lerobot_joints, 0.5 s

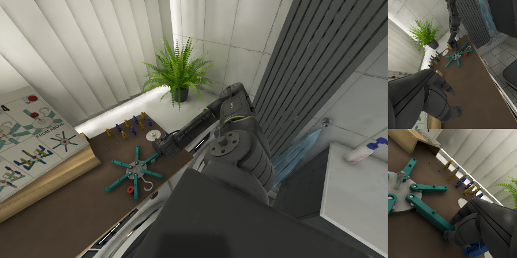R joints 50 78 -89 131 8 -67 100, 413 -311 27, 13 -2 -99, 93 -33 13, 2, tips 13 29 104, 13 51 105, 5 38 52, -9 35 47, -18 35 43. L joints 105 53 -111 86 135 -65 -69, 524 219 204, 0 -1 -100, -1 100 -1, 14, tips 12 -21 104, 12 -58 105, 6 -36 62, -8 -34 55, -18 -33 50. Torso joints 804. Base. Head -63 47. Camera 90 -71 585, 32 -61 -73, -89 -46 0
{"right_j1.pos": 49.7, "right_j2.pos": 77.8, "right_j3.pos": -89.2, "right_j4.pos": 131.4, "right_j5.pos": 7.7, "right_j6.pos": -66.5, "right_j7.pos": 100.2, "right_grip.pos": 3, "right_thumb_x.pos": 12.6, "right_thumb_y.pos": 29.4, "right_thumb_z.pos": 104.0, "right_index_x.pos": 13.0, "right_index_y.pos": 50.8, "right_index_z.pos": 105.0, "right_middle_x.pos": 5.5, "right_middle_y.pos": 37.8, "right_middle_z.pos": 52.4, "right_ring_x.pos": -8.7, "right_ring_y.pos": 35.0, "right_ring_z.pos": 47.0, "right_little_x.pos": -18.3, "right_little_y.pos": 34.8, "right_little_z.pos": 42.7, "left_j1.pos": 105.3, "left_j2.pos": 53.3, "left_j3.pos": -111.3, "left_j4.pos": 86.5, "left_j5.pos": 134.7, "left_j6.pos": -64.9, "left_j7.pos": -69.4, "left_grip.pos": 17, "left_thumb_x.pos": 12.5, "left_thumb_y.pos": -20.9, "left_thumb_z.pos": 104.2, "left_index_x.pos": 12.5, "left_index_y.pos": -58.0, "left_index_z.pos": 105.1, "left_middle_x.pos": 5.6, "left_middle_y.pos": -36.2, "left_middle_z.pos": 62.5, "left_ring_x.pos": -8.0, "left_ring_y.pos": -34.1, "left_ring_z.pos": 55.2, "left_little_x.pos": -17.9, "left_little_y.pos": -33.0, "left_little_z.pos": 50.1, "t1.pos": 804.0, "forward.pos": 0.0, "left.pos": 0.0, "turn_left.pos": 0.0, "pan.pos": -62.6, "tilt.pos": 46.5}

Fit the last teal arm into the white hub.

{"right_j1.pos": 49.6, "right_j2.pos": 77.7, "right_j3.pos": -89.2, "right_j4.pos": 131.5, "right_j5.pos": 7.7, "right_j6.pos": -66.7, "right_j7.pos": 100.2, "right_grip.pos": 12, "right_thumb_x.pos": 12.4, "right_thumb_y.pos": 24.1, "right_thumb_z.pos": 104.4, "right_index_x.pos": 12.9, "right_index_y.pos": 54.5, "right_index_z.pos": 105.4, "right_middle_x.pos": 5.5, "right_middle_y.pos": 37.9, "right_middle_z.pos": 52.3, "right_ring_x.pos": -8.9, "right_ring_y.pos": 35.1, "right_ring_z.pos": 46.9, "right_little_x.pos": -17.9, "right_little_y.pos": 34.8, "right_little_z.pos": 42.5, "left_j1.pos": 105.4, "left_j2.pos": 53.4, "left_j3.pos": -111.3, "left_j4.pos": 86.6, "left_j5.pos": 134.7, "left_j6.pos": -64.9, "left_j7.pos": -69.4, "left_grip.pos": 17, "left_thumb_x.pos": 12.5, "left_thumb_y.pos": -21.3, "left_thumb_z.pos": 104.2, "left_index_x.pos": 12.4, "left_index_y.pos": -57.8, "left_index_z.pos": 105.1, "left_middle_x.pos": 5.6, "left_middle_y.pos": -36.3, "left_middle_z.pos": 62.7, "left_ring_x.pos": -8.1, "left_ring_y.pos": -33.9, "left_ring_z.pos": 54.5, "left_little_x.pos": -17.8, "left_little_y.pos": -33.1, "left_little_z.pos": 50.2, "t1.pos": 803.9, "forward.pos": 0.0, "left.pos": 0.0, "turn_left.pos": 0.0, "pan.pos": -62.5, "tilt.pos": 46.5}
